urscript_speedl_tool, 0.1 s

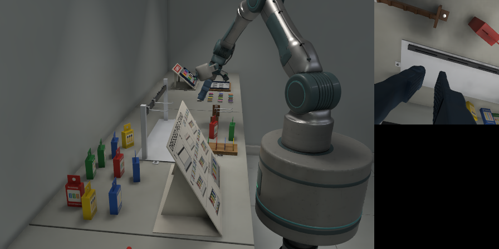R 74 441 1593, -38 93 2, -12 -3 -99, 20. Base. Camera 611, 0 34 94, 100 -1 0

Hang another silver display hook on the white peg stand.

speedl(in_tool([0.145, -0.184, -0.008, 0.04, 0.08, -0.04]), a=5)
rq_move(198)
set_base([0.000, 0.000, 0.00])
